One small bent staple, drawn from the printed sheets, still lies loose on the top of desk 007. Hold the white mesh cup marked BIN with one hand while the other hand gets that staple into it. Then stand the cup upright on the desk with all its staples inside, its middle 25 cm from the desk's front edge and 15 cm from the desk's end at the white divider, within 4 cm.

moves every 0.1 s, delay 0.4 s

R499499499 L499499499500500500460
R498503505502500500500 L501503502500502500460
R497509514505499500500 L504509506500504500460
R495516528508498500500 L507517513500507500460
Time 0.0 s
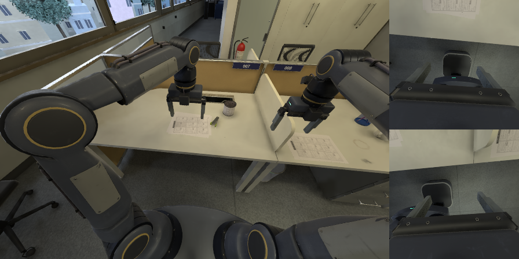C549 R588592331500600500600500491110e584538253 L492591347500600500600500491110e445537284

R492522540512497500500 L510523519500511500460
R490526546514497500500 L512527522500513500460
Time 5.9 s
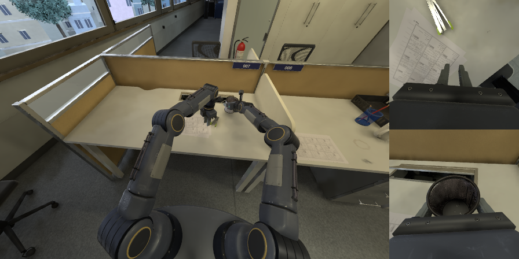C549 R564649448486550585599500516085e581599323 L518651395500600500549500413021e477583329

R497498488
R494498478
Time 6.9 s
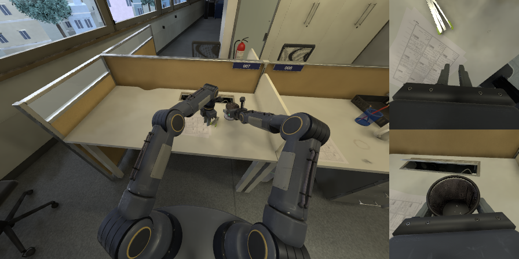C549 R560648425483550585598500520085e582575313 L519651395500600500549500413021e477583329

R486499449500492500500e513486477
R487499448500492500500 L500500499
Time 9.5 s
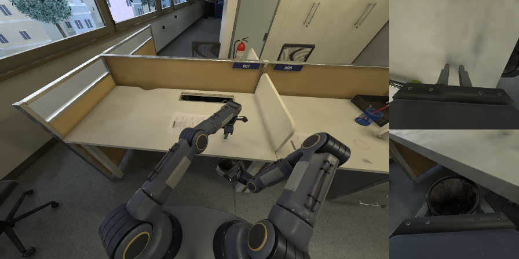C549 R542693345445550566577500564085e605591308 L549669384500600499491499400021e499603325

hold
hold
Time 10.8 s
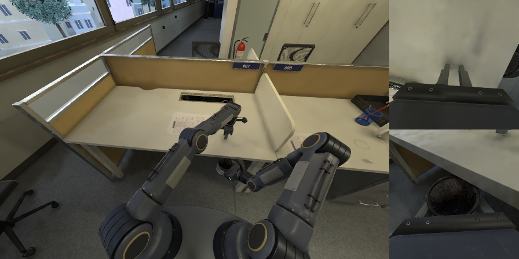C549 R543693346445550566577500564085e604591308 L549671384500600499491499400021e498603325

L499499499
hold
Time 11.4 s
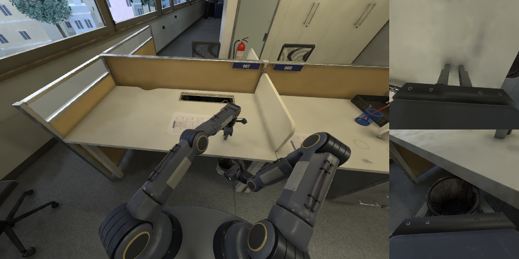C549 R543693346445550566577500564085e604591308 L550672384500600499490499401021e499605325

hold
L498500499
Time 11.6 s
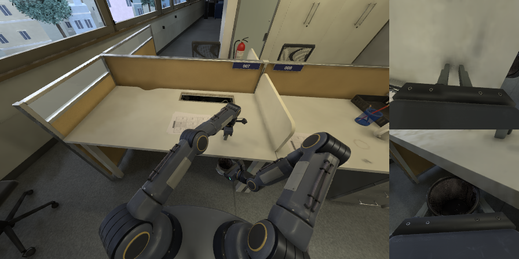C549 R543693346445550566577500564085e604591308 L550672384500600499490499401021e499605325

hold
L498501499
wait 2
L498501494
L497501487
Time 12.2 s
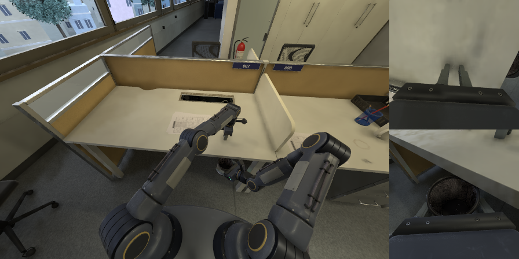C549 R543693346445550566577500564085e604591308 L550672384500600499490499401021e499604325

L496501477
L496501470
L495501466
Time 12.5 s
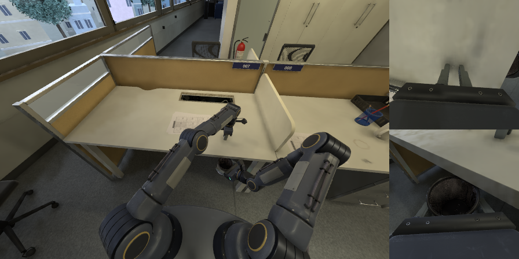C549 R543693346445550566577500564085e604591308 L550672384500600499490499401022e499604325

L495501464
L494501464
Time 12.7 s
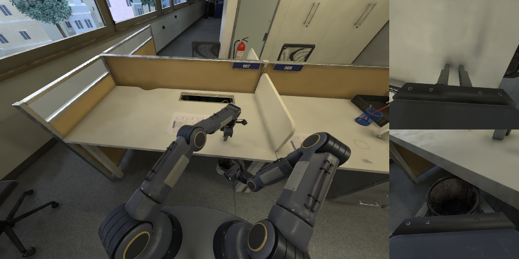C549 R543693346445550566577500564085e604591308 L549672381500600499490499401021e497599326

L494501464
L495501464
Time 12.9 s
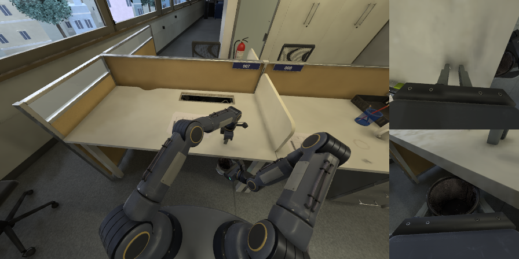C549 R543693346445550566577500564085e605591308 L548672372500600499490499401021e492587324

L495501465
L495501469
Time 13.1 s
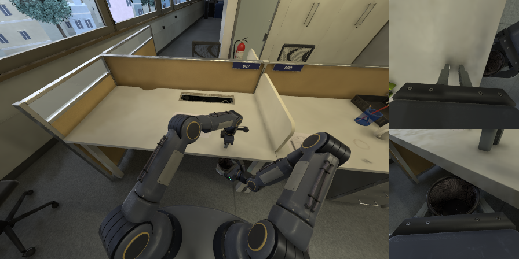C549 R543693346445550566577500564085e605591308 L548672367500600499490499401021e491584324

L496501475
L497501482
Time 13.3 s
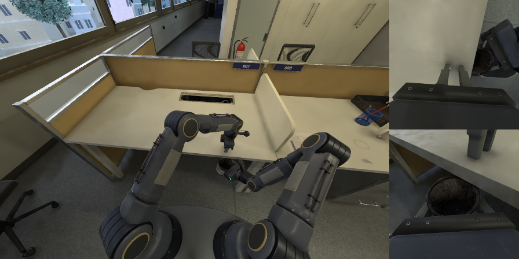C549 R543693346445550566577500564085e605591308 L547672359500600499490499401021e489578321

L498500489
L499495493
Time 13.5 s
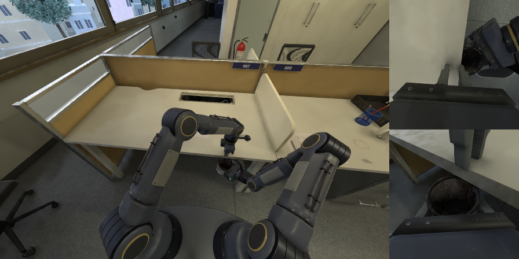C549 R543693346445550566577500564085e605591308 L546672352500600499490499401022e488574319

L499490494
L499491498
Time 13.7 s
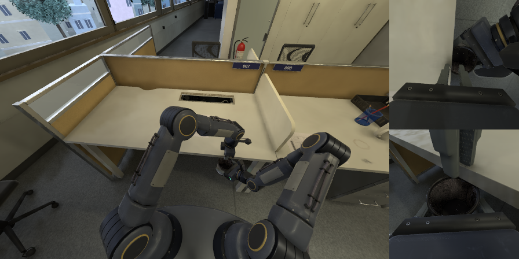C549 R543693346445550566577500564085e605591308 L546672347500600499490499401021e488571317

hold
hold
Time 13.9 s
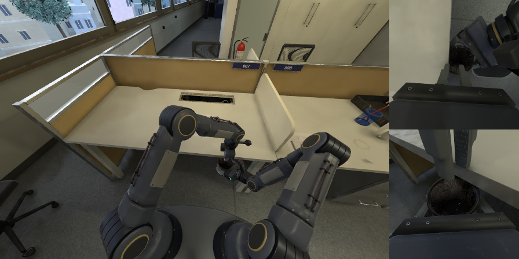C549 R543693346445550566577500564085e604591308 L545672345500600499490499401021e488569316

L500499500
R499499498 L499497500
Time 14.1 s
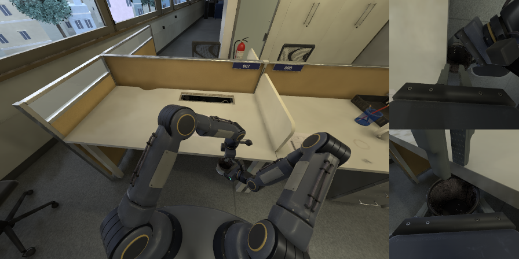C549 R543693346445550566577500564085e604591308 L545670344500600499490499401021e487568316

R499500494 L495486501
R498499489 L489475503
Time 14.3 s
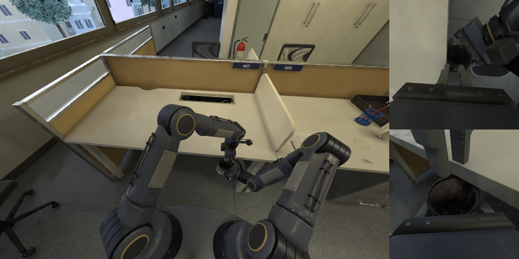C549 R543693346445550566577500564085e604591308 L545670344500600499490499401021e487568315

R497495482 L482468507
R497488478 L475467510
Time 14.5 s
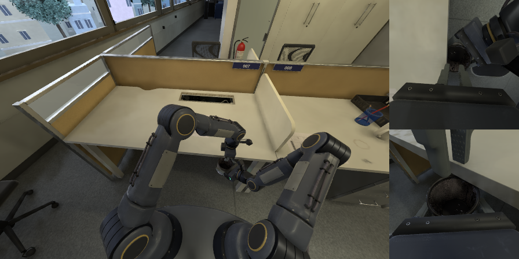C549 R543693346445550566577500564085e604591308 L545670344500600499490499401021e487568316

R497474482 L468470512
R498459490 L464475513
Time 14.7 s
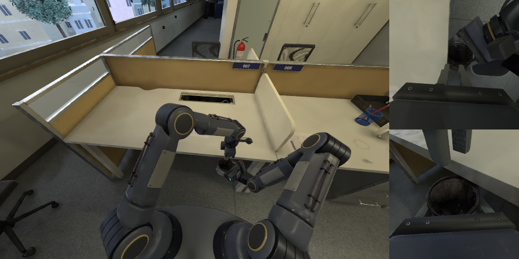C549 R542693344445550566577500564085e605591308 L544666345500600499490499401021e486567315

R498451496 L462479514
R499447499 L461480515
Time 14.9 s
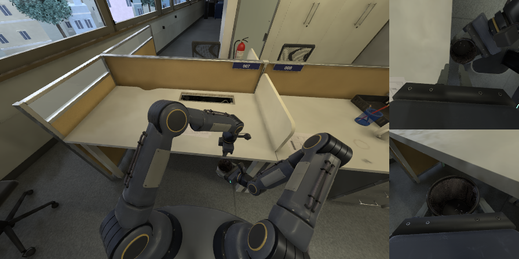C549 R542691340445550566577500564085e605591307 L540659347500600499490499401021e482563314

R500447501 L464482513
R502449504500501500500 L469484511
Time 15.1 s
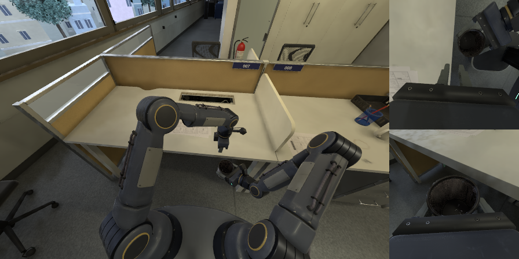C549 R542685337445550566577500564085e606586305 L533653350500600499490499401021e475559313

R508454514500505500500 L477488508
R515461526500509500500 L485492506
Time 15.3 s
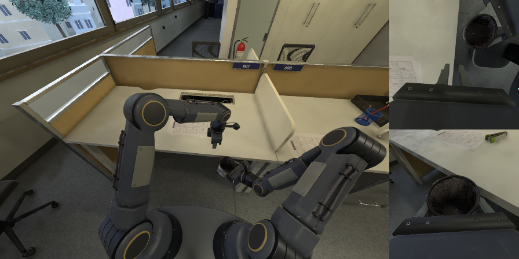C549 R542671336445550566577500564085e603568294 L522647354500600499490499401021e466555312

R522476537501511500500 L493497502
R527488544501511500500
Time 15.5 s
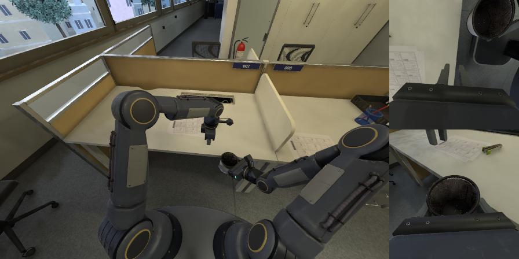C549 R542660337445551567577500563085e600557284 L516644356500600499490499401021e461553311

R529496546500511500500
R529499545500512500500
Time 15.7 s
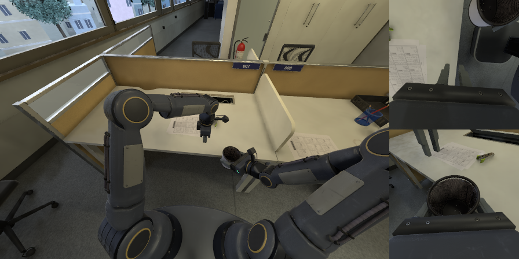C549 R545653341448551569580500560085e598553280 L513643357500600499490499401021e459553311

R529499544501512500500 L499499499
R529499545501511500500
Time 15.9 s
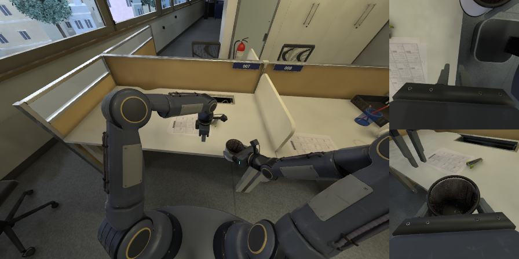C549 R550649350454550573585500553085e596550276 L512642358500600499490499401021e458552310

R529500545500511499500
R529500545500512499500
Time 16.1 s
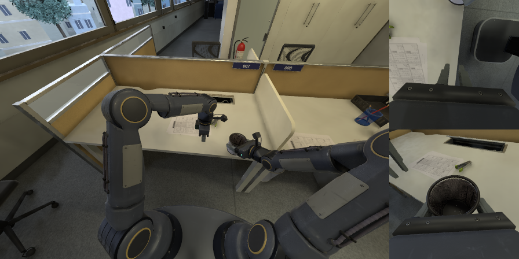C549 R556648360460551576589500546085e596551278 L512642358500600499490499401021e458552310

R528499545500512500500
R529499545500512500500
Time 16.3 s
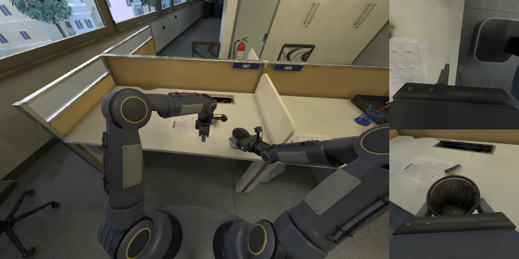C549 R562648370467550580592501538085e596553281 L512642358500600499490499401021e458552310

R529501545501511499500
R528504543501510499500
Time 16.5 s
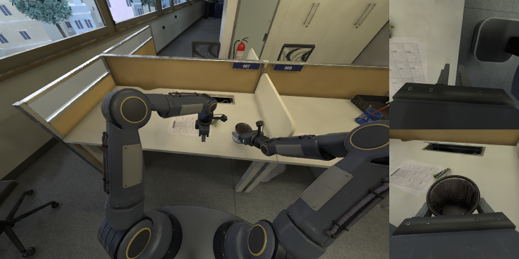C549 R568648380474551582595500530085e596555285 L512642358500600499490499401021e458552310

R523511535500508500500
R518518526
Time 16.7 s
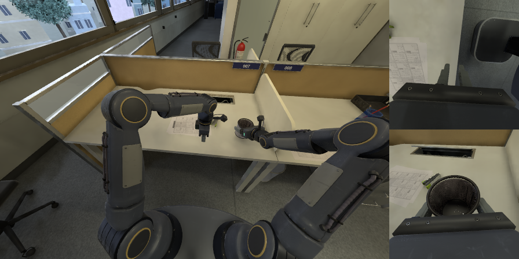C549 R576648393483551584598501520085e595559292 L512642358500600499490499401021e458552310

R512522517
R507521510
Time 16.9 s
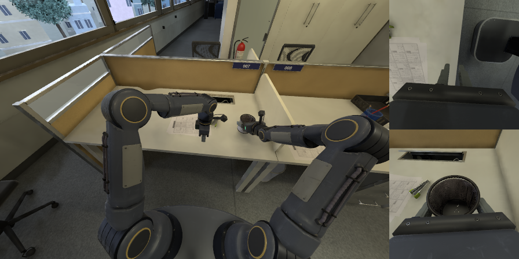C549 R580649400488550586599500514085e594561295 L512642358500600499490499401021e458552310

R503515506
R502510503
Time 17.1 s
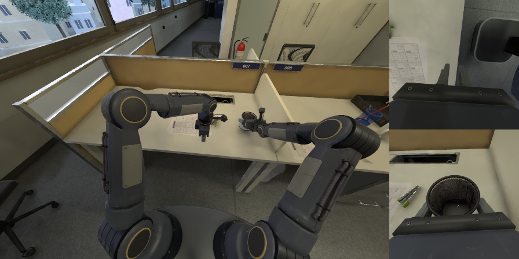C549 R586653409492551586600501509085e594569302 L512642358500600499490499401021e458552310

hold
hold
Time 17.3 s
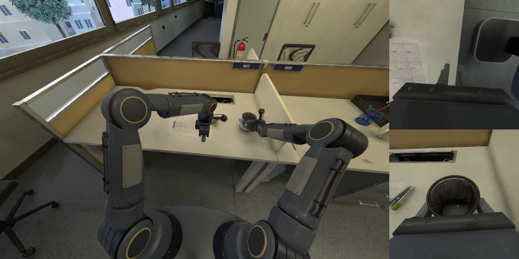C549 R587657411492551586600500509085e595572304 L512642358500600499490499401021e458552310

hold
R499500499
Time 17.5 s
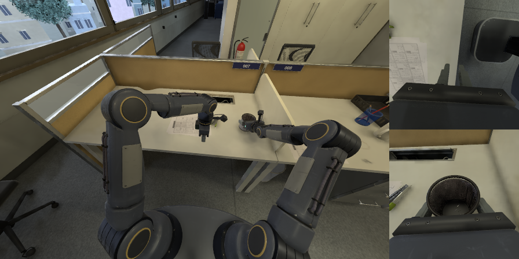C549 R588660413492550586600500509085e596575306 L512642357500600499490499401021e458552310

hold
R499501499 L500500500
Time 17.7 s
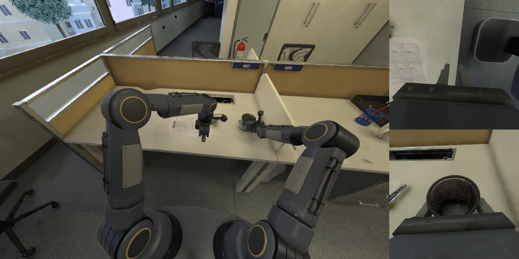C549 R588661413492550586600500509085e596576306 L512642358500600499490499401021e458552310

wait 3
R499499499
hold
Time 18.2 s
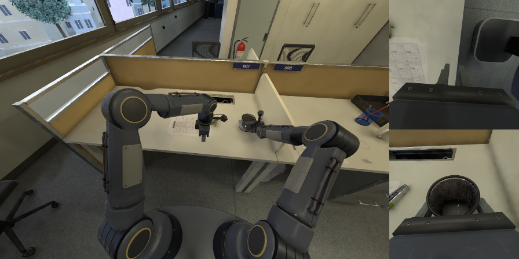C549 R588661413492550586600500509085e596576306 L512642358500600499490499401021e458552310

hold
hold
R499499499500500500525
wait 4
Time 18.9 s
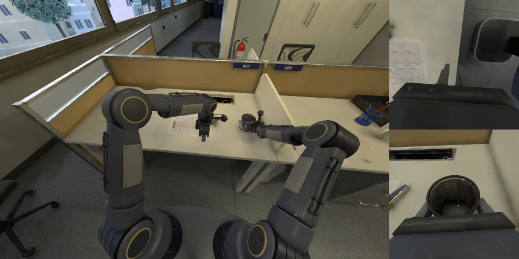C549 R588661413492550586600500509085e596576306 L512642358500600499490499401021e458552310

hold
R500497497
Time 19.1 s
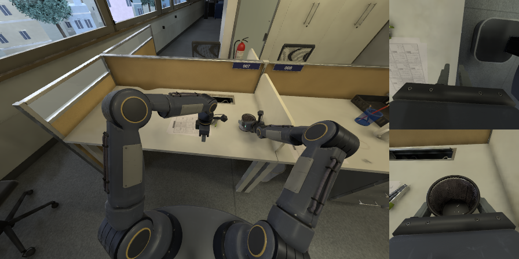C549 R588661413492550586600500509096e596576306 L512642358500600499490499401021e458552310

R500494490
R500488481
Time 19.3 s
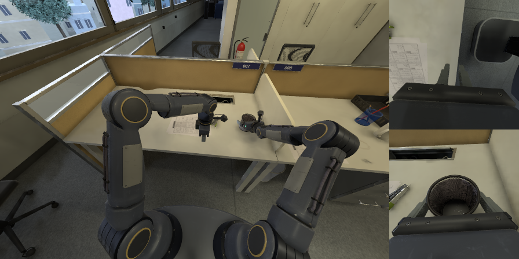C549 R588661413492550586600500509110e596576306 L512642358500600499490499401021e458552310

R500479472
R501472468
R501470471
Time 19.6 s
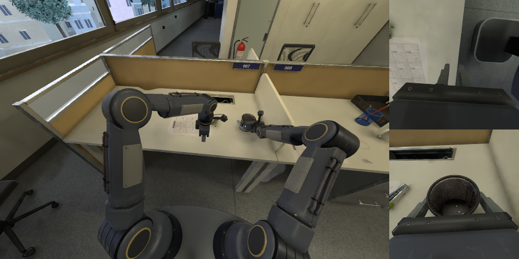C549 R588661412492550586600500509110e596576306 L512642358500600499490499401021e458552310

R500474477
R500482485
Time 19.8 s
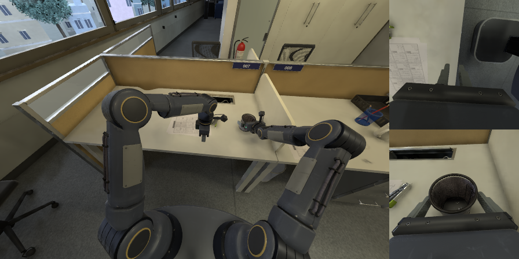C549 R588659409492550586600500509110e596572303 L512642358500600499490499401021e458552310

R500488491
R499494496
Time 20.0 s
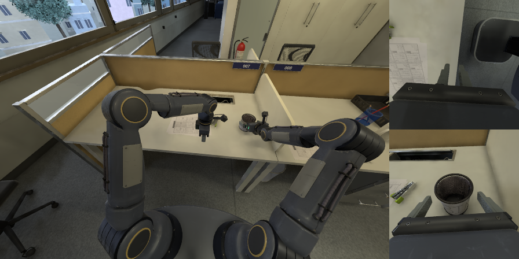C549 R589653402492550586600500509110e597566298 L512642358500600499490499401021e458552310

hold
hold
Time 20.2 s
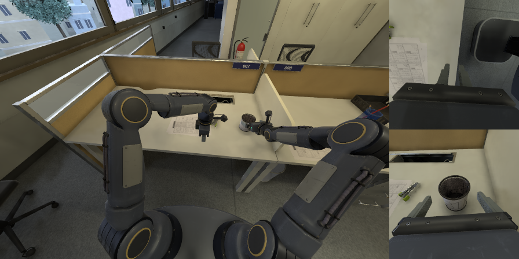C549 R589647397492550586600500509110e597561292 L512642358500600499490499401021e458552310

hold
hold
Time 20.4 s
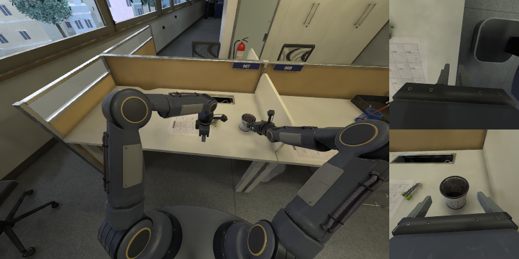C549 R589645395492550586600500509110e597559289 L512642358500600499490499401021e458552310

hold
R500498499
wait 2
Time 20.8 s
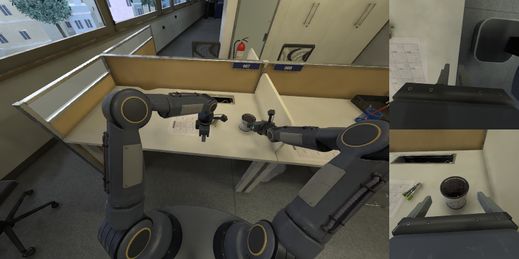C549 R589644395492550586600500509110e597559289 L512642358500600499490499401021e458552310

hold
hold
hold
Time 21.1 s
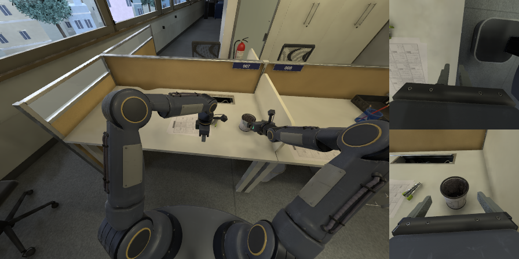C549 R590644395492550586600500509110e597559289 L512642358500600499490499401021e458552310

hold
hold
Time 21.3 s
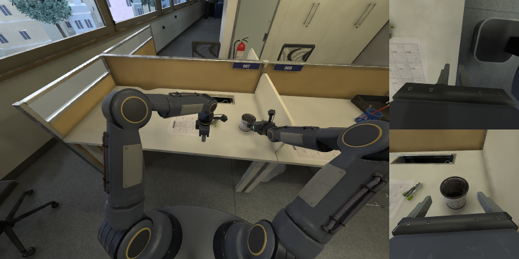C549 R590644395492550586600500509110e597559289 L512642358500600499490499401021e458552310

hold
hold
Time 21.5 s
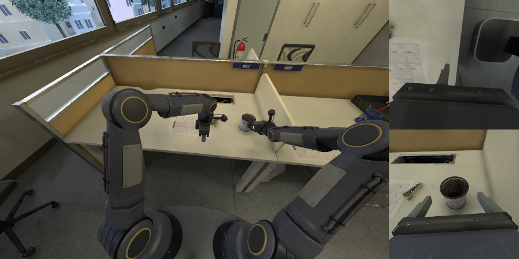C549 R590644395492550586600500509110e597559289 L512642358500600499490499401021e458552310

hold
hold
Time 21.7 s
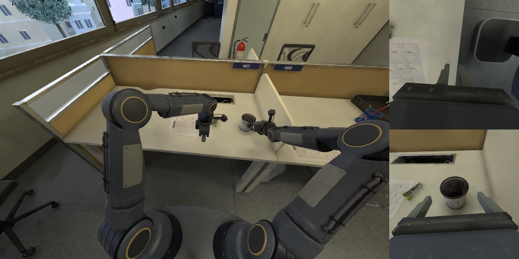C549 R590644395492550586600500509110e597559289 L512642358500600499490499401021e458552310

hold
hold
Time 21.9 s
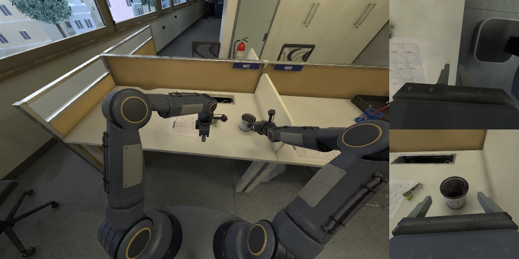C549 R590644395492550586600500509110e597559289 L512642358500600499490499401021e458552310

done
